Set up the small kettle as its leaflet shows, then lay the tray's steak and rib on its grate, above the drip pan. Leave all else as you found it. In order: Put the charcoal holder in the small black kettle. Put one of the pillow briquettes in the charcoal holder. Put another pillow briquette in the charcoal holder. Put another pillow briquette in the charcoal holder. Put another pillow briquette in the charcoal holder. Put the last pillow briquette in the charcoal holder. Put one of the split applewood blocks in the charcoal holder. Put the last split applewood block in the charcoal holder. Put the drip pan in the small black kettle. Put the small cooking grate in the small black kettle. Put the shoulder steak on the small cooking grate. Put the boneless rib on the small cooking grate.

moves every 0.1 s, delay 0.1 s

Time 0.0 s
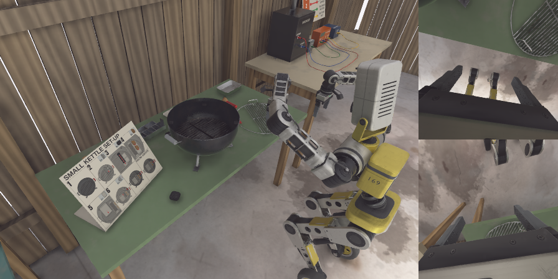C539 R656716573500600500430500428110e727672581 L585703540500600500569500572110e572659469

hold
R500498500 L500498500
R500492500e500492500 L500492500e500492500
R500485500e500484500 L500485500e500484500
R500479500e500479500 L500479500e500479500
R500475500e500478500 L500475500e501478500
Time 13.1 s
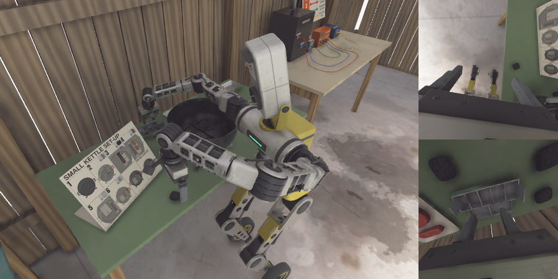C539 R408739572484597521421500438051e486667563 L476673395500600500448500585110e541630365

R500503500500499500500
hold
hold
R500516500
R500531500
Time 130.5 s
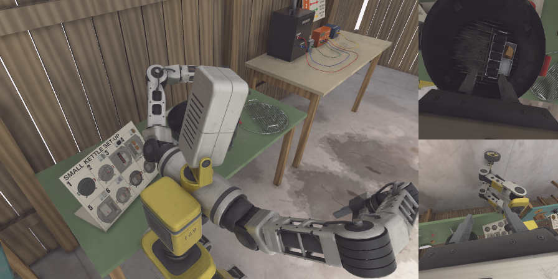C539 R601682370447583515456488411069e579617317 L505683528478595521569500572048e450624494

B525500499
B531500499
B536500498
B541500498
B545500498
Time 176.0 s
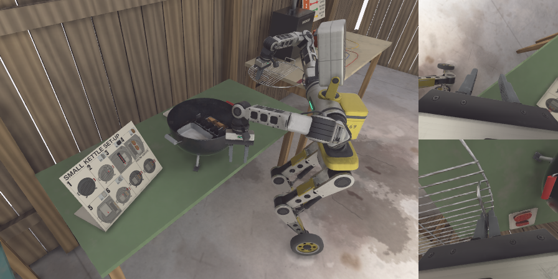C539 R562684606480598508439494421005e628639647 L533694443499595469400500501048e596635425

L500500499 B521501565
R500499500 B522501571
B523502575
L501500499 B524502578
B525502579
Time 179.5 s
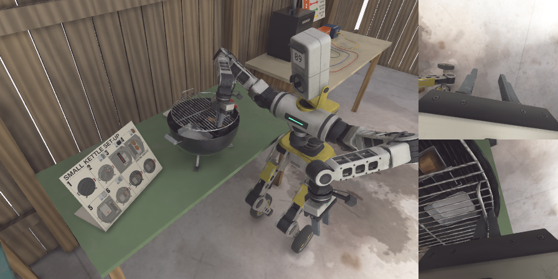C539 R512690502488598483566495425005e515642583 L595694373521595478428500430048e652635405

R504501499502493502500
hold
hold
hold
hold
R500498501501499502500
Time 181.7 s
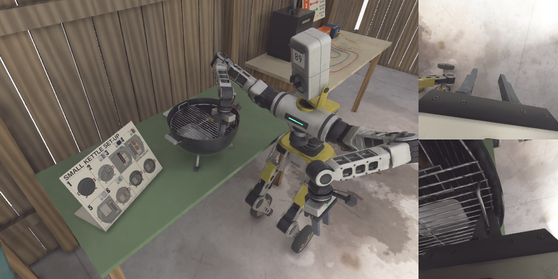C539 R513705501491597479572492431016e512647584 L595694373521595478428500430048e652635405

R500501501
R500498501
R498481501
R495464501500501500500
R488459502500506499500e505492501
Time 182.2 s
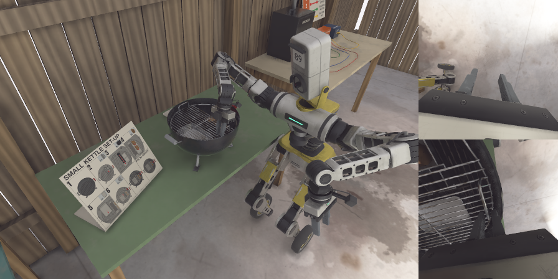C539 R512697501490597480571493430016e514645584 L595694373521595478428500430048e652635405

R481464502499509498500
R486479501499507498500
hold
hold
hold
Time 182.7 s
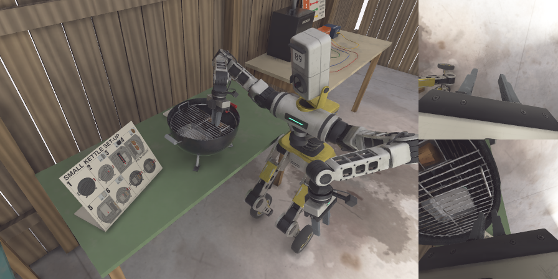C539 R507687502490597480565491424016e515643584 L595694373521595478428500430048e652635405

hold
R500500500
R491494501500504500540
R476482502499512498540
R466474502498517497540
R464473502498518497538
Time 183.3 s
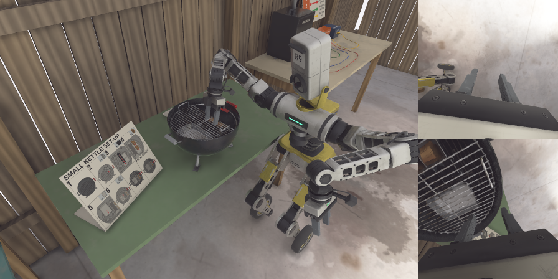C539 R498681502489597480552488416077e515641583 L595694373521595478428500430048e652635405

R464473502498519497500
R464472502498519497500
R464472502497518497500
R463473502498519497500
R464475505498519497500
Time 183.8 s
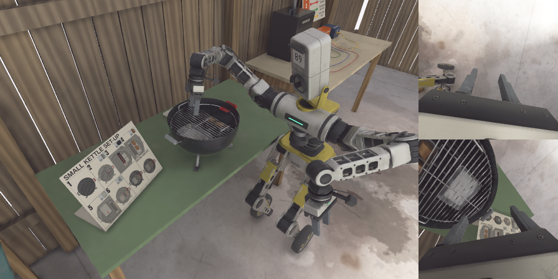C539 R478665502489597480519482403094e516634575 L595694373521595478428500430048e652635405

R467478509498518497500
R471484518498518497500
R476491529498519497500
R480496537498519498500
R482499541498519498500
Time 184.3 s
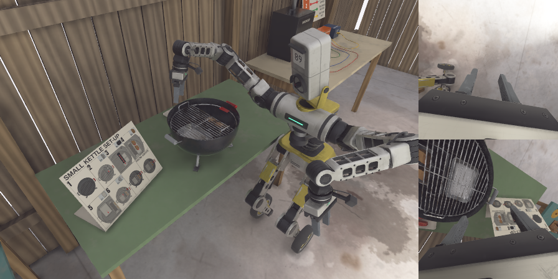C539 R463658514488597480483478404094e516632573 L595694373521595478428500430048e652635405

R482500542498519497500e500512516
R482501542498518497500
R482501542498518497500
R483500543498519497500
R484501542498519497500
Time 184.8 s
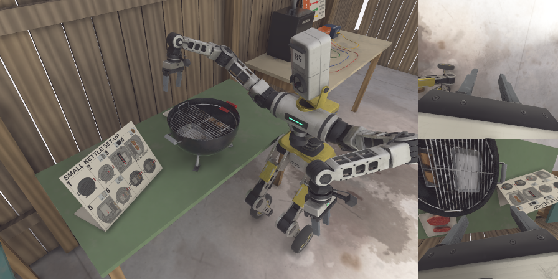C539 R453658537487597480449476417094e516637580 L595694373521595478428500430048e652635405

R486505541498518496500
R491512538498518496500
R497520534498519497500
R502527533498519497500
R505532532498518497500
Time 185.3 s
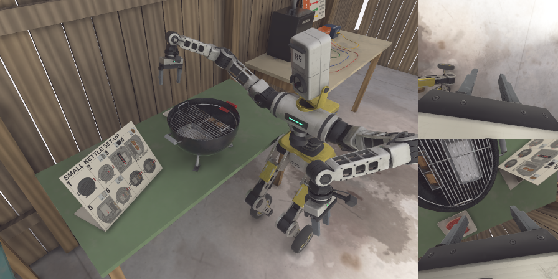C539 R449666558487597480422477442094e517645589 L595694373521595478428500430048e652635405

R506533530499518497500
R507532528499517497500
R506527523498515497500e502538515
R503518515499510498500e500527507
R502509509500505499500e496519501
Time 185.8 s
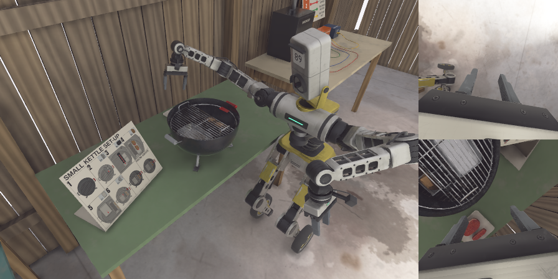C539 R451681571486597481408480467094e518665599 L595694373521595478428500430048e652635405

R503507508500504499500e497517501
R502507507500504499500e495516500
R500506504500503499500e501504502
R501507504500503499500e514484510
R502507507500504499500e521473513
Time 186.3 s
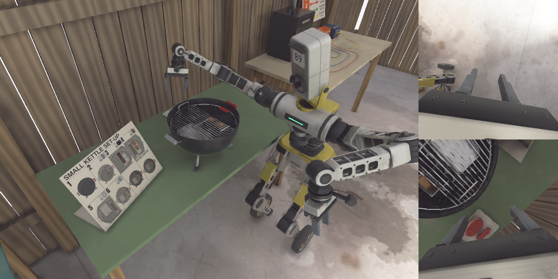C539 R452685574486597482405482473094e519668601 L595694373521595478428500430048e652635405

R502506507500504499500e514480508
R502507507499504499500e511489506
R503516514498509499500e515488509
R505526524498515498500
R507532530498518497500
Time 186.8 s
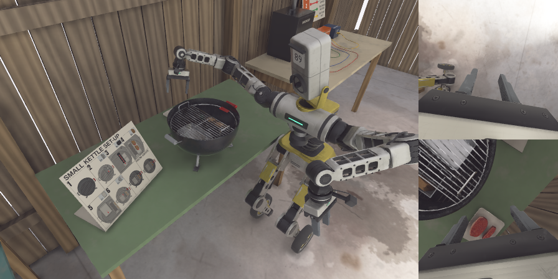C539 R453693582486597482402484489094e528660606 L595694373521595478428500430048e652635405

R507534531498518497500
R507533531498519497500
R507533531498519496500
R507534531498518496500
R506534530498518497500
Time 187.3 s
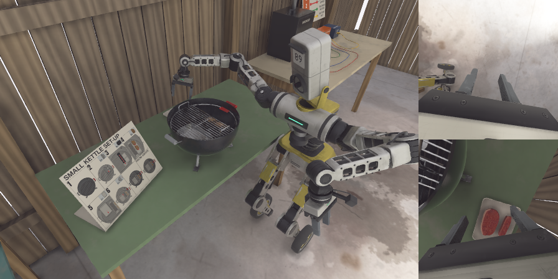C539 R456712599487598483403491525094e536658610 L595694373521595478428500430048e652635405

R507533531498519497500
R507532531498519497500
R506532529498518497500
R506531527498516497500
R505524522499513497500
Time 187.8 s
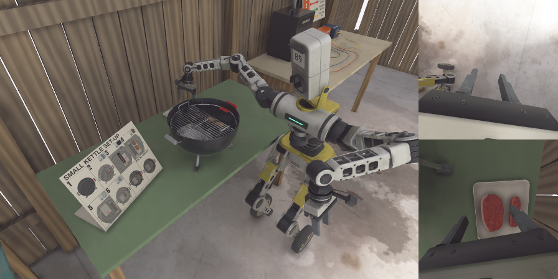C539 R460730615487598483417498556094e536661611 L595694373521595478428500430048e652635405

R503515514499509498500
R501507506
R500502503
hold
R500500500
R500501500
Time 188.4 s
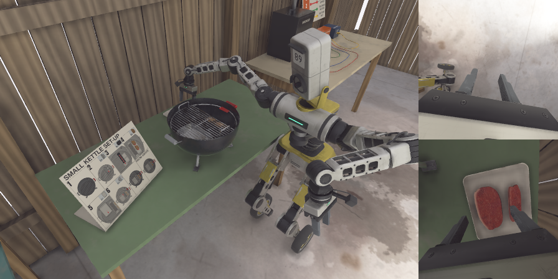C539 R460734619487598483422500562094e535663611 L595694373521595478428500430048e652635405

R501513500
R501528500
R500537499
R500537500500499500500
R500531500
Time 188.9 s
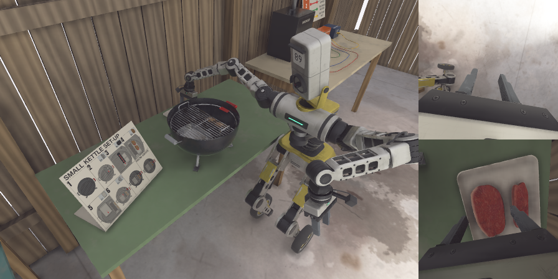C539 R460748619487598483421500562094e531667610 L595694373521595478428500430048e652635405

R500524500
R500516500
R500510500
hold
hold
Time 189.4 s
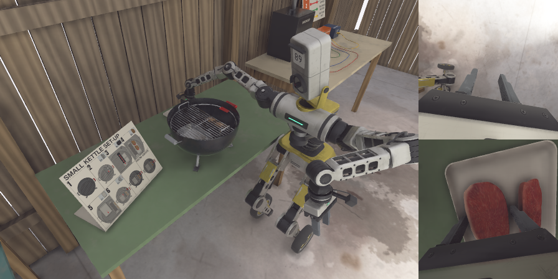C539 R460756619487598483421500562094e528670608 L595694373521595478428500430048e652635405

R501500500
hold
R500500500500500500463
hold
hold
hold
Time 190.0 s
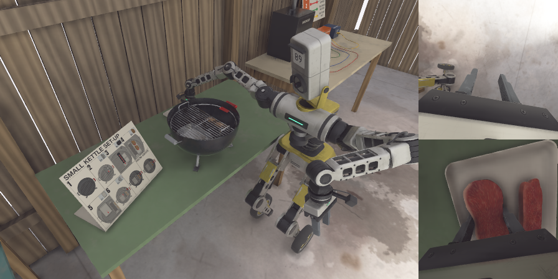C539 R460756619487598483421500562060e529670608 L595694373521595478428500430048e652635405

R500500500
R500486499500500500496
R499467497e512491507
R497454492
R494451486
R492453480
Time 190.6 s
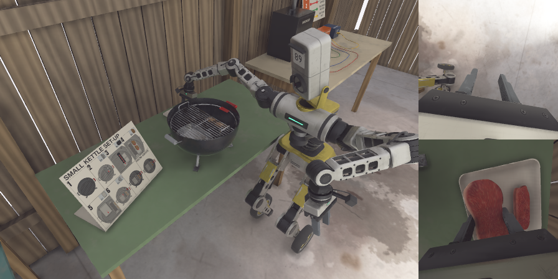C539 R459739616487598484421500562059e534665611 L595694373521595478428500430048e652635405

R491454476
R491454475
R491453475
R491454475500500500500
R490454474
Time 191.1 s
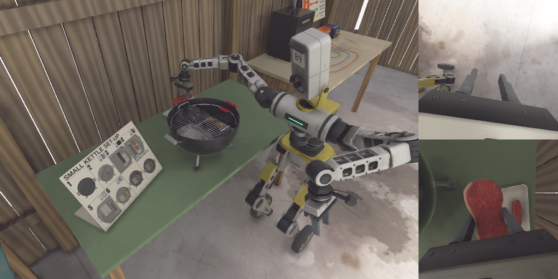C539 R455714602487598484421500562059e534659609 L595694373521595478428500430048e652635405

R490454474e487501493
R490454475
R491458477
R493463478
R494468477
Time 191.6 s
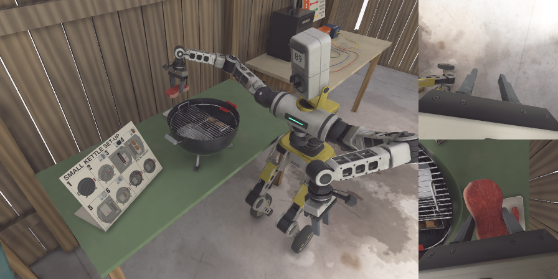C539 R450691589488598484421500562059e525659604 L595694373521595478428500430048e652635405

R498474469500498500500
R502480461500495500500
R507488453499492501500
R510495449499490501500
R511498448499489500500
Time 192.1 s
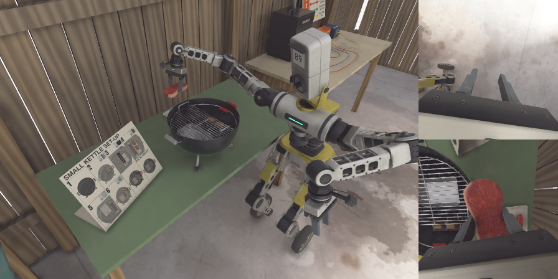C539 R453682567489598483415500553058e521655599 L595694373521595478428500430048e652635405

R512499448499488500500
R514500449499488500500
R518502451499488501500
R525504454499488501500
R531506458499488500500
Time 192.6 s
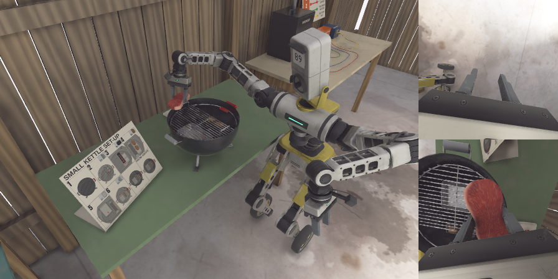C539 R463684540493598481406500533058e520650595 L595694373521595478428500430048e652635405

R535508461499488500500
R536509463499488500500
R535509464499489500500
R532508468499490500500
R523505477499492500500
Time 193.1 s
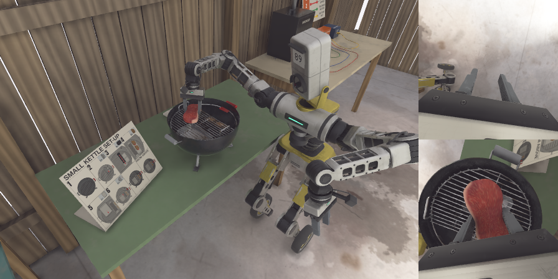C539 R482689521497598481401499513058e520647593 L595694373521595478428500430048e652635405

R514502487
R506501494499498500500
hold
R500499500
hold
R500503500
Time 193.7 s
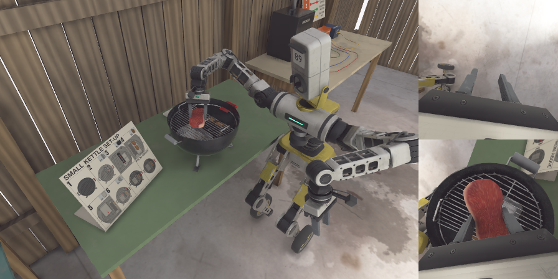C539 R486690518498598480400500508058e519646592 L595694373521595478428500430048e652635405

R500514500
R501524500
R501526500
R501523499
R500518500
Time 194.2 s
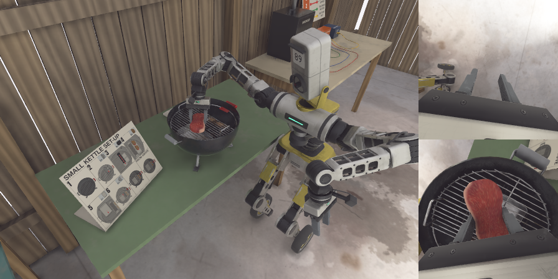C539 R486700518498598479400500508058e518652594 L595694373521595478428500430048e652635405

R500513500
R500508500
R500505500
hold
hold
